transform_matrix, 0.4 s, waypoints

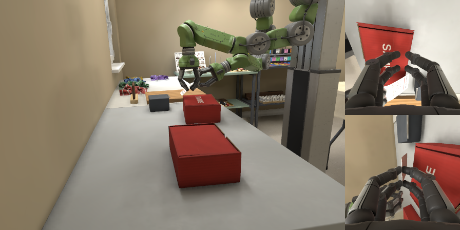R 508 0 165, 91 0 -42, -42 0 -91, 0, tips 19 -7 146, 18 5 146, -18 5 146, -18 -6 146. L 567 112 158, 0 1 -100, 100 0 0, 9, tips 18 13 147, 18 -12 146, -18 -12 146, -18 13 147. Base. Camera 752 1206 346, -9 -96 -28, -99 10 -4
right matrix: -0.002 -0.422 0.907 0.508 -1.000 0.004 -0.001 0.000 -0.003 -0.907 -0.422 0.165; gripper: 0.000; thumb: 0.019 -0.007 0.146; index: 0.018 0.005 0.146; middle: -0.018 0.005 0.146; ring: -0.018 -0.006 0.146
left matrix: 0.000 1.000 -0.003 0.567 1.000 0.000 0.006 0.112 0.006 -0.003 -1.000 0.158; gripper: 0.009; thumb: 0.018 0.013 0.147; index: 0.018 -0.012 0.146; middle: -0.018 -0.012 0.146; ring: -0.018 0.013 0.147
base: 0.000 0.000 0.000

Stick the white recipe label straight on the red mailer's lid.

right matrix: -0.003 -0.421 0.907 0.507 -1.000 0.006 -0.001 -0.001 -0.005 -0.907 -0.421 0.165; thumb: 0.019 0.002 0.141; index: 0.018 -0.008 0.139; middle: -0.018 -0.008 0.140; ring: -0.018 0.010 0.138
left matrix: 0.000 1.000 -0.002 0.566 1.000 0.000 0.005 0.111 0.005 -0.002 -1.000 0.159; gripper: 0.010; index: 0.018 -0.013 0.147; middle: -0.018 -0.013 0.147
base: 0.012 0.083 0.001
